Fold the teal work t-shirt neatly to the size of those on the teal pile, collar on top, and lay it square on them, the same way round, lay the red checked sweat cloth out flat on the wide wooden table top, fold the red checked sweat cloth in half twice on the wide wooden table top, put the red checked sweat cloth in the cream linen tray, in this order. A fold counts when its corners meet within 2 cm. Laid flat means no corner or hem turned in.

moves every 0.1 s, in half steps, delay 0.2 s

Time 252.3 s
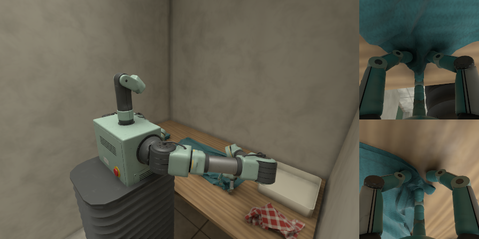C521 R575679443500600500415500447022t500479644i515509644m484509643e578597377 L471679494500600500591500460022t500521644i516491643m484491643e422614543

Rt500501501i498500501m502500501 Lt500501502i499500501m501498502
Rt500500501i499501501m501500501 Lt500502502i500499501m500498502
Rt500500501i499501501m501500501 Lt500500501i499500501m501499501
Rt500500501i500501501m500501501 Lm502500500
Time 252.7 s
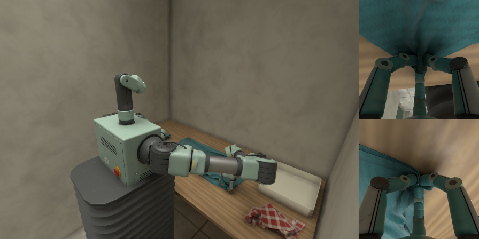C521 R575680443500600500415500447005t500487642i508503641m491504641e578597377 L471679494500600500591500460007t500513642i509495642m490496641e422614543

Rt500501501i498500500m502500500 Lt500498500i496502499m504501499
Rt500506498i492496496m508496496 Lt500493497i490506494m510505495
Rt500510496i487493492m512493493 Lt500489495i486508491m514507492
Rt500516491i480489485m520489486 Lt500484492i480511486m520510486
Rt500517490i478488483m522488484 Lt500483490i478512483m522511484
Rt500519489i477487482m523487483 Lt500481489i476514481m524512482
Ri476487481m523487482 Lt500481488m524513481
Rt500519488m524486481 Li475514480m525513481
hold
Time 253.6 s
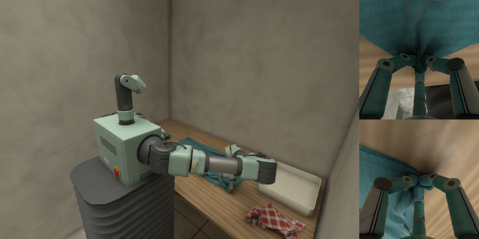C521 R575679443500600500415500447003t500490643i507504642m492505642e578597377 L471679494500600500591500460003t500511643i508496643m491497643e422614543

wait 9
R497496497 L497494500
R497490494 L496490498
R496484490 L494484500
R496480490 L493482498
R496480490 L492480500
R497482491 L492482500
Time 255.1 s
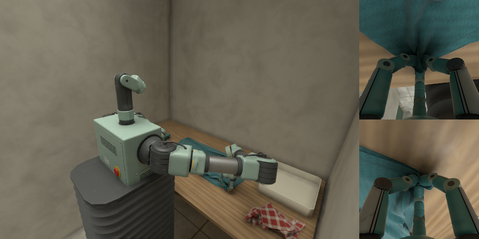C521 R575678442500600500415500447003t500490643i507504642m492505642e578596376 L470678494500600500591500460003t500511643i508496643m491497643e422613543

hold
R499492496
hold
hold
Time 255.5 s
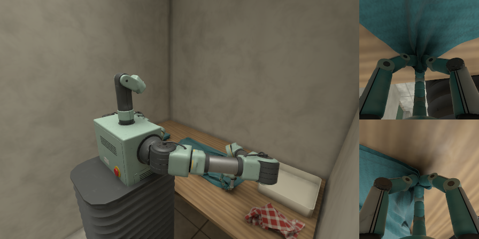C521 R575676441500600500415500447003t500490643i507504642m492505642e578595374 L470676494500600500591500460003t500511643i508496643m491497643e421611544

hold
hold
L499498501
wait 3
B499500500
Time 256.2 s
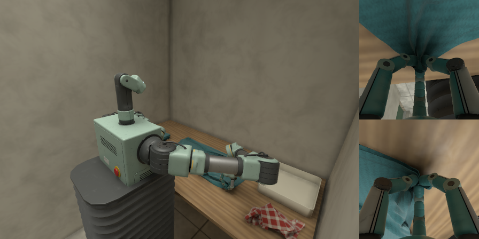C521 R575676441500600500415500447003t500490643i507504642m492505642e578595374 L470676494500600500591500460003t500511643i508496643m491497643e421611544

L499500499 B492500500
B478500500
B462500501
B450500501
B442500501
